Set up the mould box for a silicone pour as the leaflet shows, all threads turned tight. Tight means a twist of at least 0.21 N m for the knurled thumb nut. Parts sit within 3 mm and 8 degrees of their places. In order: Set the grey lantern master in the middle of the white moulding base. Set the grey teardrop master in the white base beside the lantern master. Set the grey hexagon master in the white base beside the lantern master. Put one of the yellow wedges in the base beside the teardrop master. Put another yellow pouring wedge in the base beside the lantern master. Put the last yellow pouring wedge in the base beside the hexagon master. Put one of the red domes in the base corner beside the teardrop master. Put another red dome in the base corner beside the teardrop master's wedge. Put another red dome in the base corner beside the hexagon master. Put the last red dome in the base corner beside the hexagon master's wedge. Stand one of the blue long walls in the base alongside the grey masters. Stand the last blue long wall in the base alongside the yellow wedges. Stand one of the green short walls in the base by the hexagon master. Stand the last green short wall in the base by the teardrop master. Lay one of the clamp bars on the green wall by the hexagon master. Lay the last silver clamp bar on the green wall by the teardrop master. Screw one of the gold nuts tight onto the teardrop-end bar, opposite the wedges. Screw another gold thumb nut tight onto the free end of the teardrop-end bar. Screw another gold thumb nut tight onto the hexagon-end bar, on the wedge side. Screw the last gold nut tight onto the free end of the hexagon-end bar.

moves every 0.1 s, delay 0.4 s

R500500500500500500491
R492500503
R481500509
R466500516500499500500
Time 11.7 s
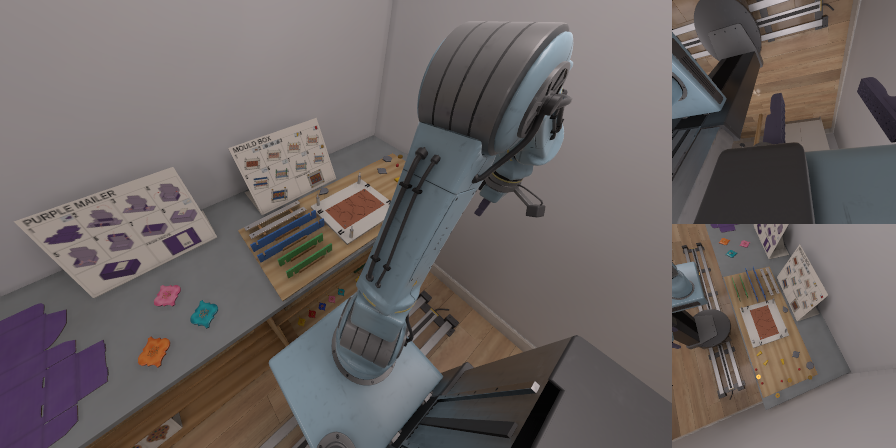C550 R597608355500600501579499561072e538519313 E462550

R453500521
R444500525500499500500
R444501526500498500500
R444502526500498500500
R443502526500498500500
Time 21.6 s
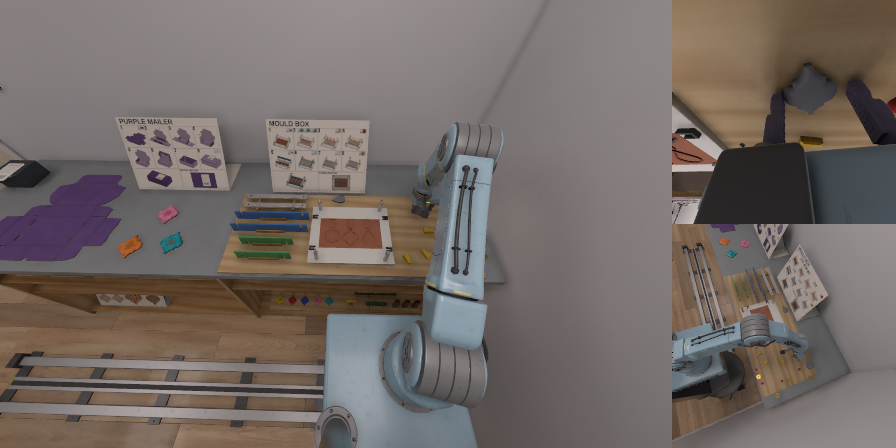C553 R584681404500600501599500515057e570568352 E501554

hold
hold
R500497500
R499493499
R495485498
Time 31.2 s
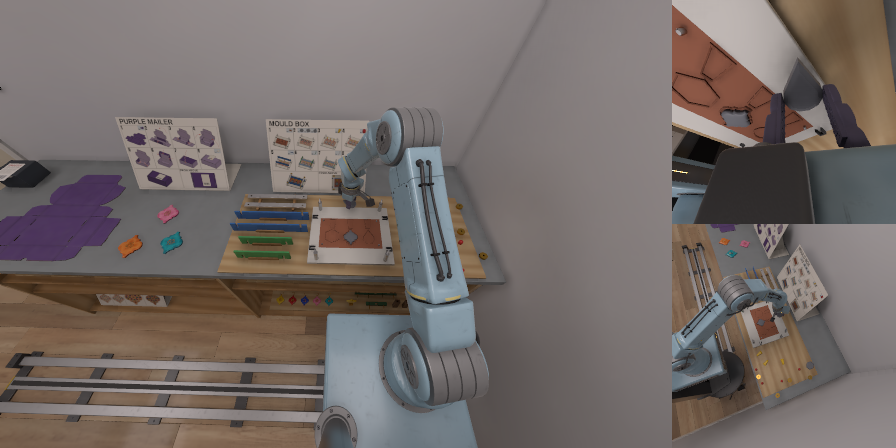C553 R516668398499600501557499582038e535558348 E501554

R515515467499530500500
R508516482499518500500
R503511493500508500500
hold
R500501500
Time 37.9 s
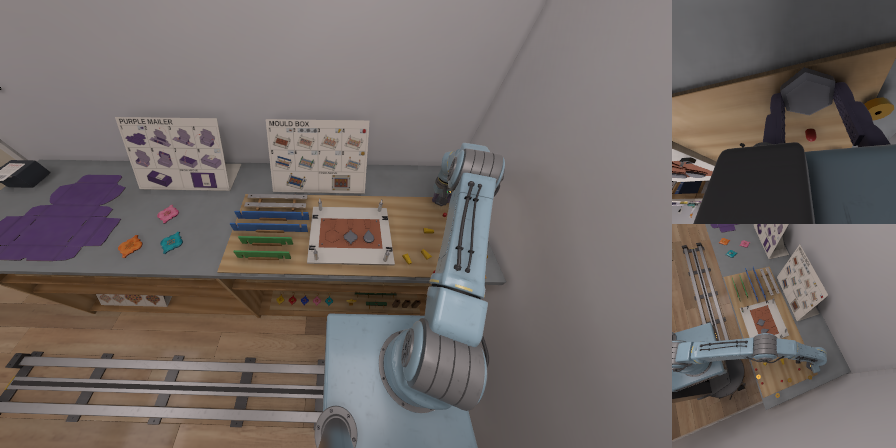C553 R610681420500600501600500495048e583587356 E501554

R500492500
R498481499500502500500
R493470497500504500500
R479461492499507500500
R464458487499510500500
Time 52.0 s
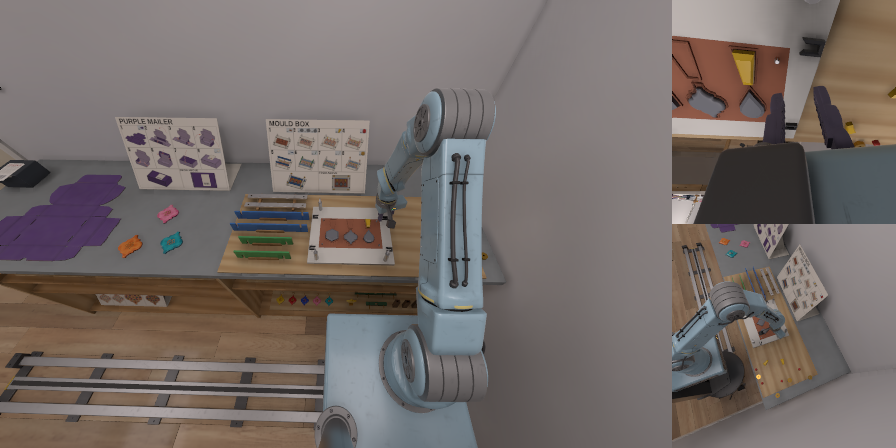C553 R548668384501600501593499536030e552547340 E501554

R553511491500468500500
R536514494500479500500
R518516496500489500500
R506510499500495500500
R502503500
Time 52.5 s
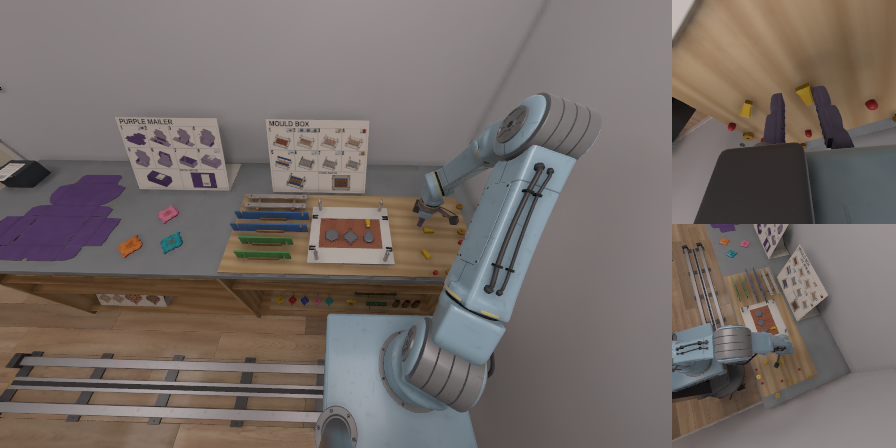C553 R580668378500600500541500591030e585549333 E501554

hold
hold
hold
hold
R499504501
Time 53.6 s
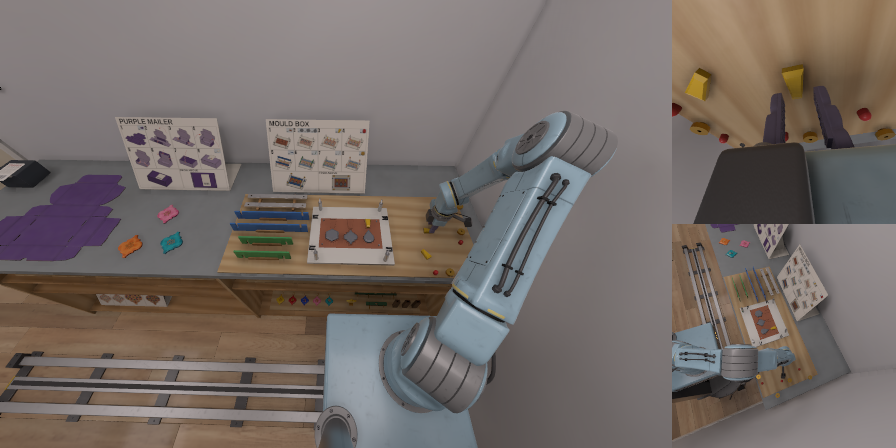C553 R593675376500600500514500599030e594555333 E501554

hold
hold
R500500500500500500485
hold
hold
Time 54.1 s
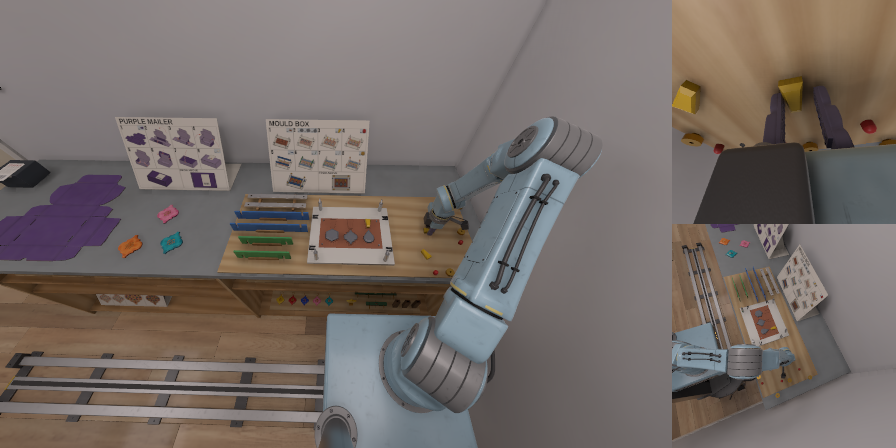C553 R593681377500600500514500599030e595559336 E501554

hold
R500500500500500500494
hold
hold
hold
R500497500
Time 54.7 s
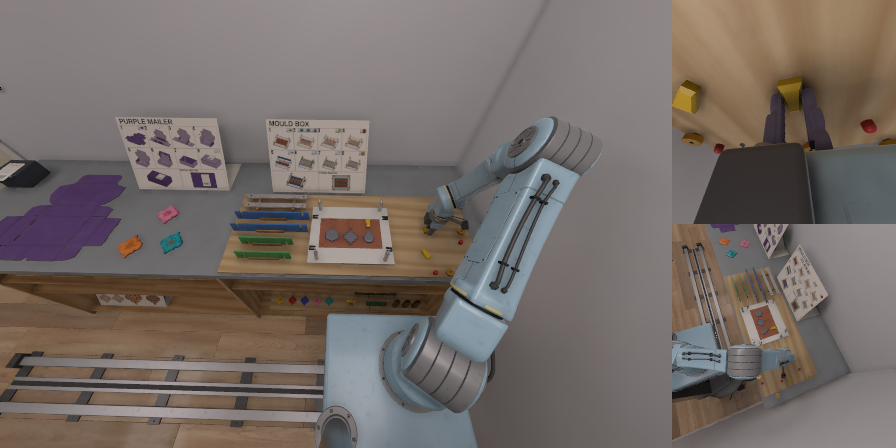C553 R593681377500600500514500599018e595559336 E501554

R499493500500501500500
R495486500500504500500
R488479502500509500500
R471476504500516500500
R453479506500522500500
R443486507500527500500
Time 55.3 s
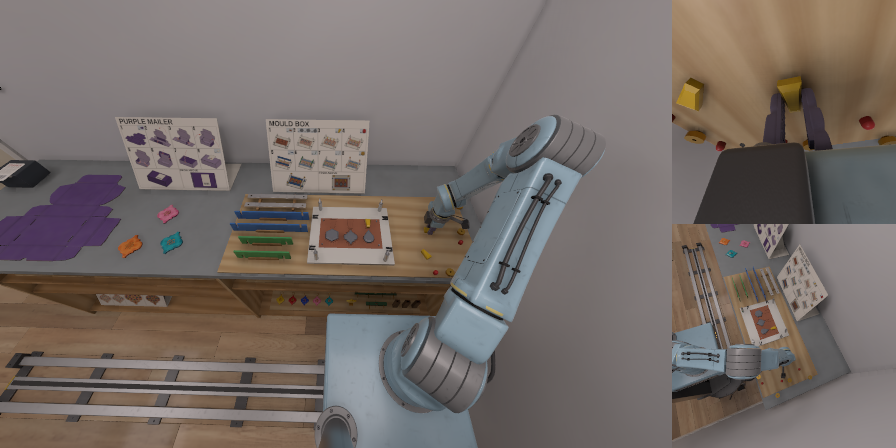C553 R593679377500600500514500599018e594558335 E501554

R441493507499531500500
R440497508499534500500
R439499508500534500500
R440500508500534500500
R439500508500534500500
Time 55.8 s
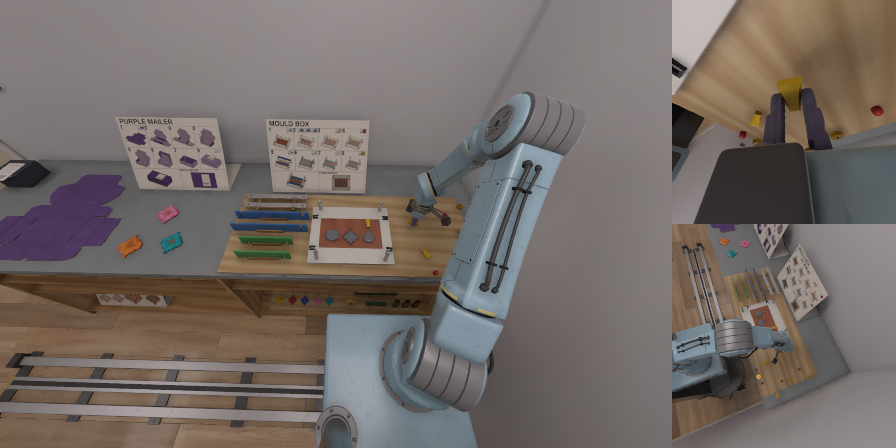C553 R571668380500600501552500586018e578549335 E501554

R441502508500532500500
R442503507500530500500
R445507507500526500500
R454511506500520500500
R470514505500514500500
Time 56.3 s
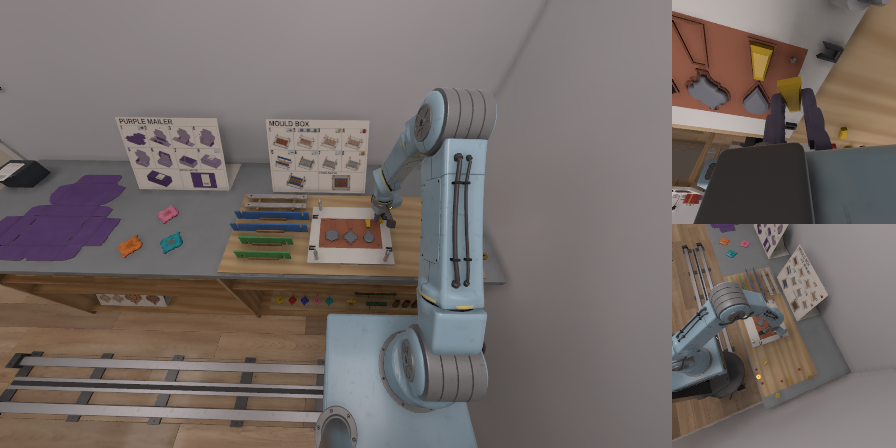C553 R541668383500600500590500543018e549548341 E501554

R485514502500508500500
R495509501
hold
R500500500
hold
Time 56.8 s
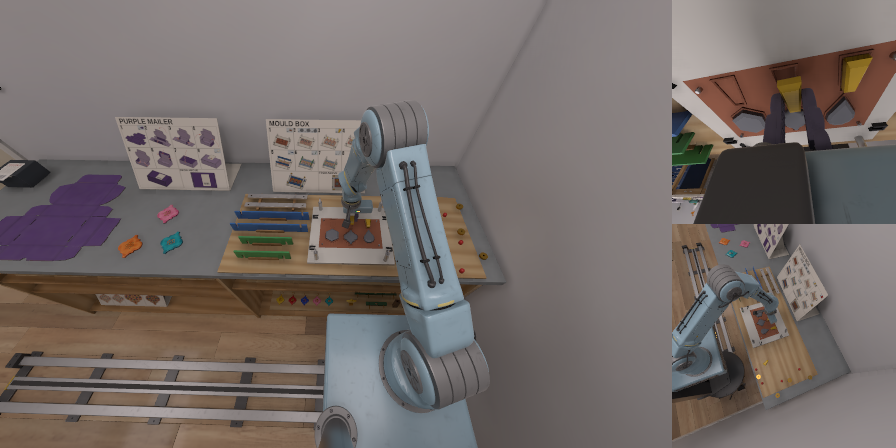C553 R514673387500600500600500499018e527554342 E501554

hold
R500502499
R500504499
R500505500
R500506500
R500506500
hold
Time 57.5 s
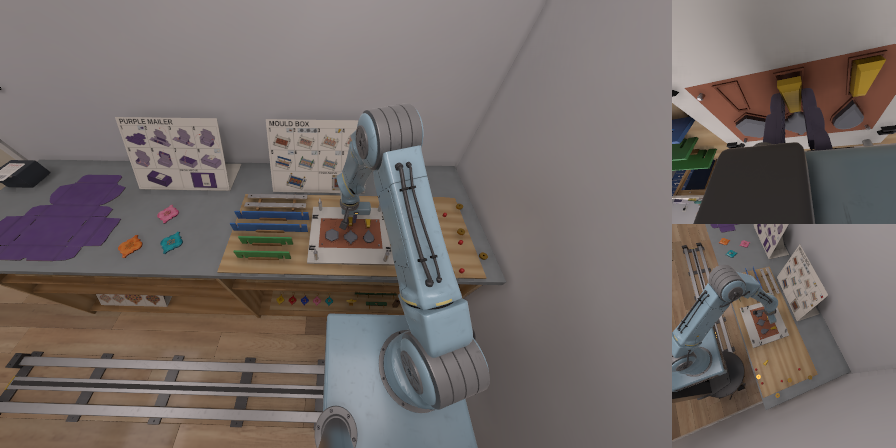C553 R513675387500600501600500498018e525556344 E501554

R500501500
hold
hold
R500501500500500500510
R500501500500500500508
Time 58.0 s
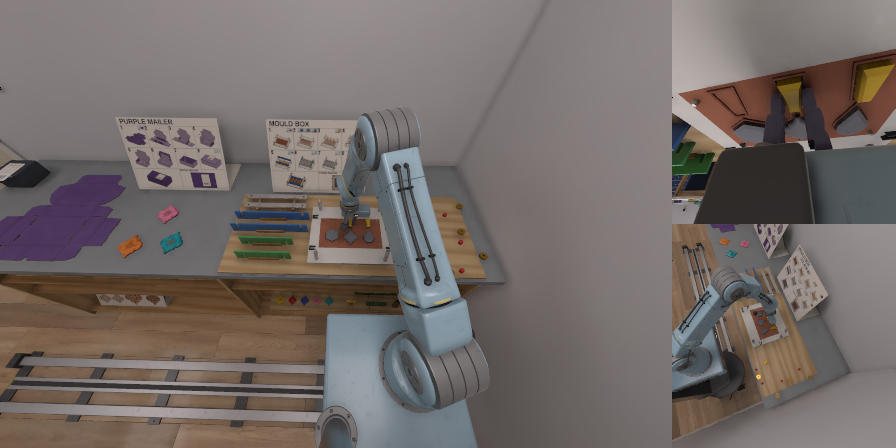C553 R513678387500600500600500498018e525558345 E501554

hold
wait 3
R499495500
R500488499
R509481495500498500500
R521479489500495500504
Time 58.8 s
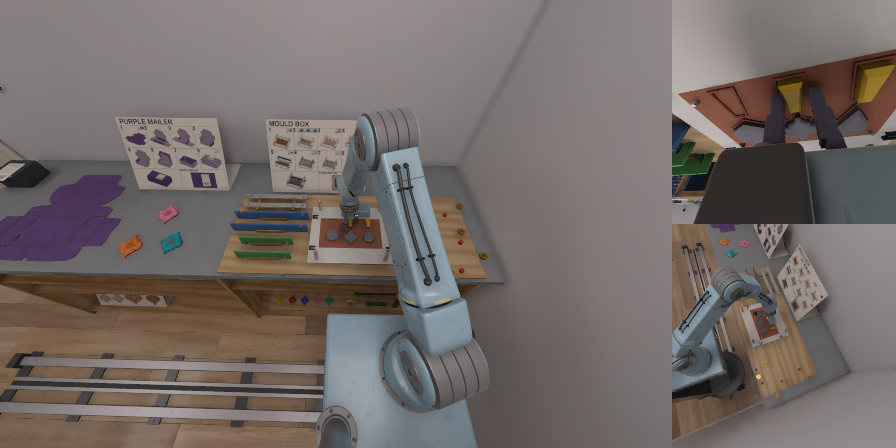C553 R513678387500600501600500498026e525558345 E501554

R537482482500492500500
R550487475500489500500
R558493471500487500500
R557497470500486500500
R557499470500485500500
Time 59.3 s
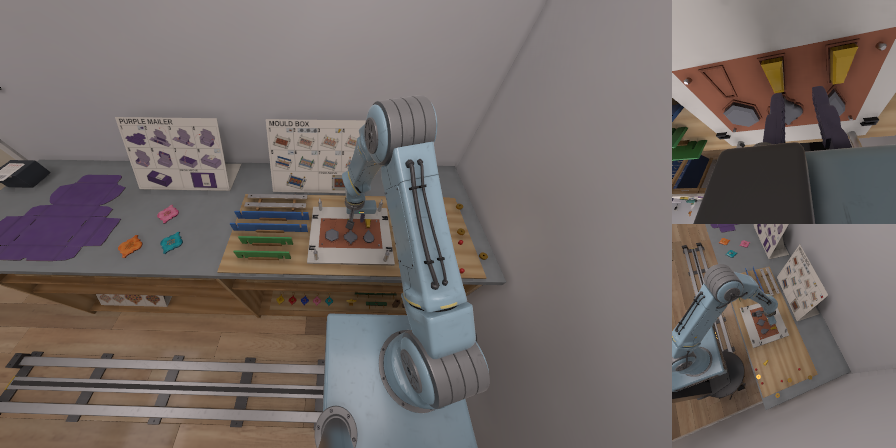C553 R519670384500600501600500503030e529551341 E501554

R558500470500485500500
R558501470499486500500
R556503471499486500500
R553506473500488499500
R547510476500491499500
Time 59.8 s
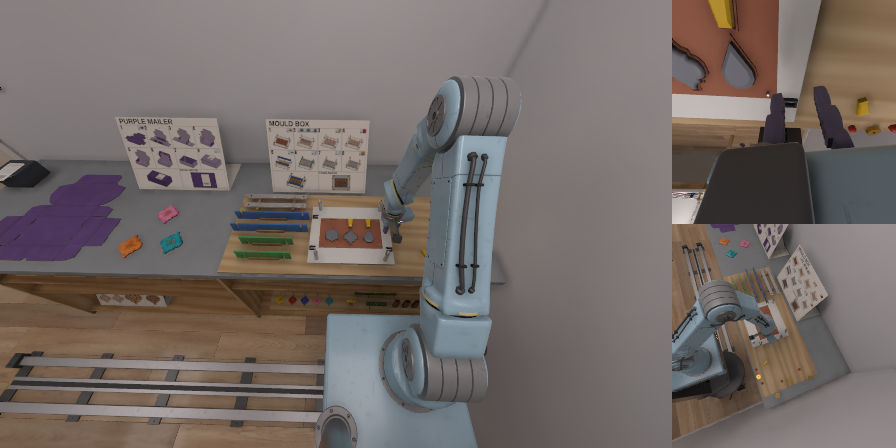C553 R548667369500600501597500526030e551542335 E501554

R532515483500494500500
R517516492500497500500
R505510498
hold
R500500499500500500500
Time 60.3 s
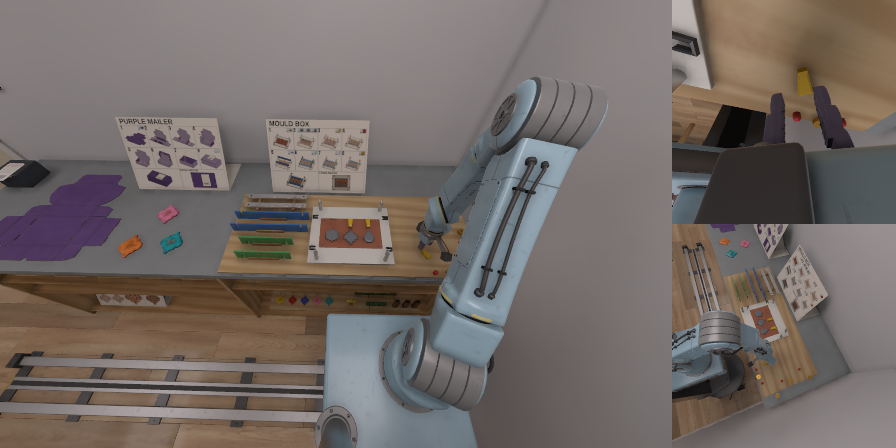C553 R577670354500600500588499548030e574541329 E501554

hold
R500501500
R500504501
R501507501
R501510501
R500512501
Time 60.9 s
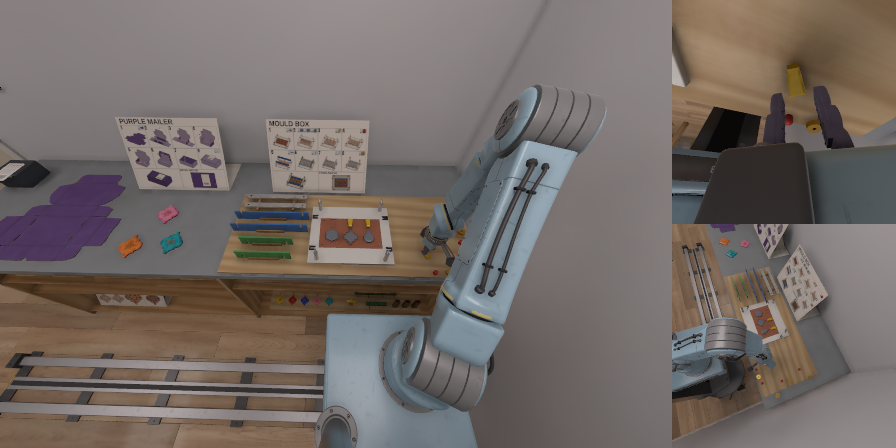C553 R581674352500600500586500550030e578544331 E501554

R501512501
R502509501
hold
hold
R500500500500500500485
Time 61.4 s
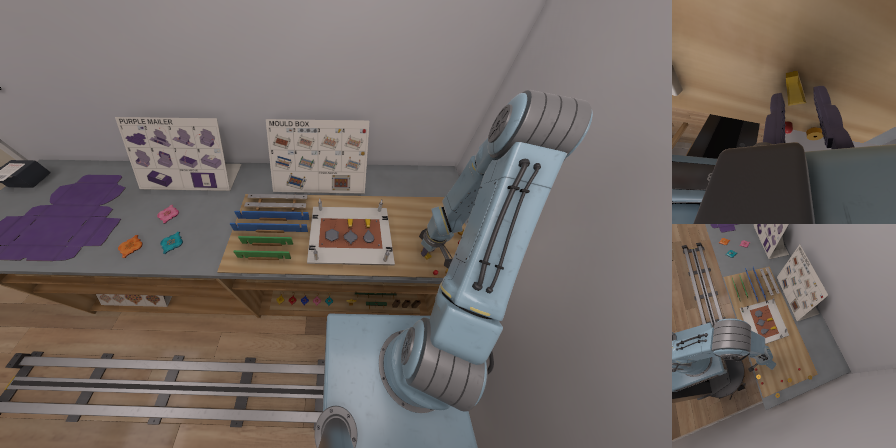C553 R582678352500600500586500550030e579548334 E501554

hold
hold
hold
R500500500500500500494
hold
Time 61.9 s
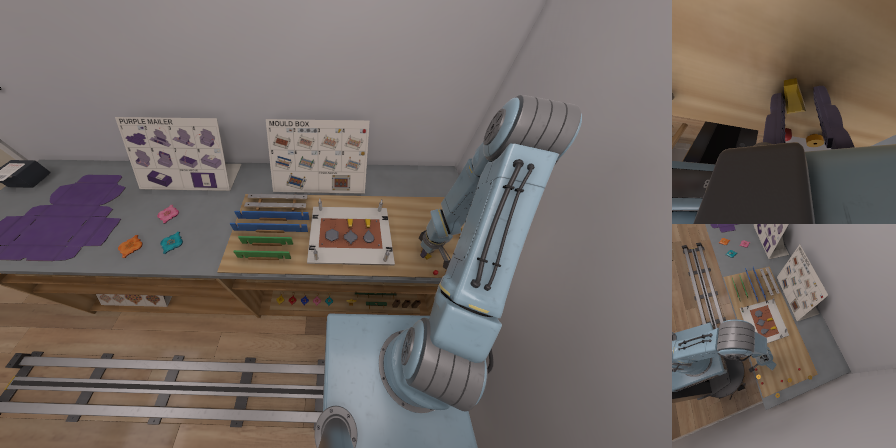C553 R582681353500600500586500550030e579550336 E501554

hold
hold
R500497500
R499493501500499500500
R495485502500494500500
R488478505500486500500
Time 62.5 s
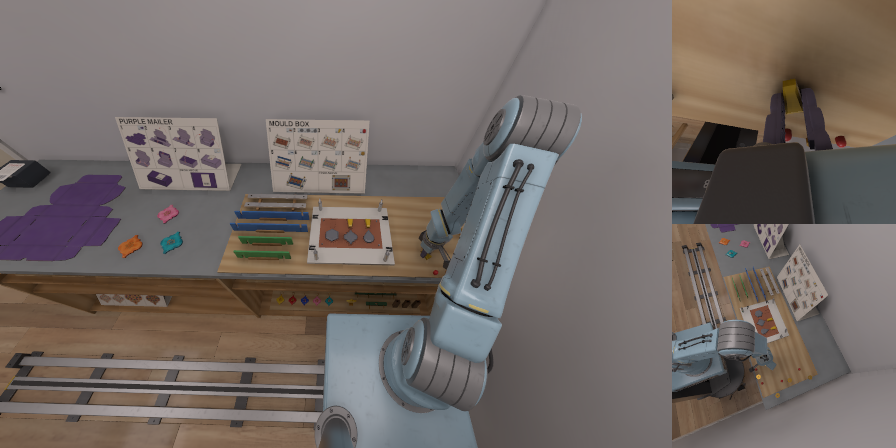C553 R582681353500600500586500550018e579550336 E501554

R472476512500474500500
R457480518500463500500
R449488522500457500500
R448494522500454500500
R448497522500451500500
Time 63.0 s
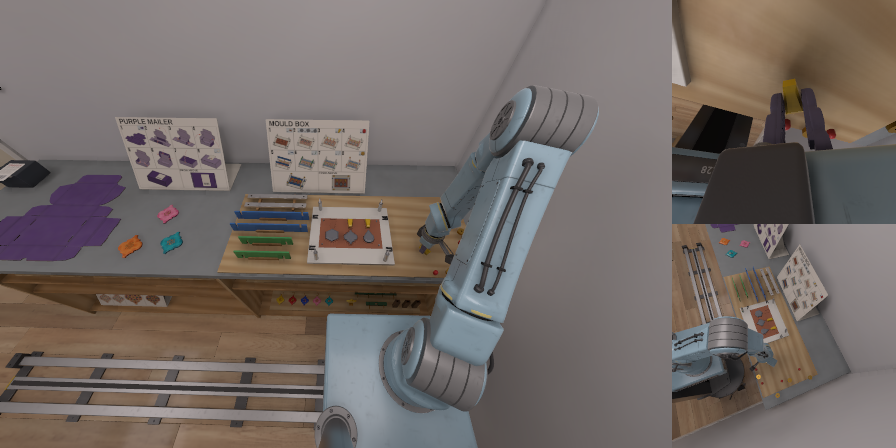C553 R578673355500600500577500563018e577545332 E501554

R450499522500451500500
R453500521500453500500
R452501521500452501500
R451500521500451501500
R452500521500453500500
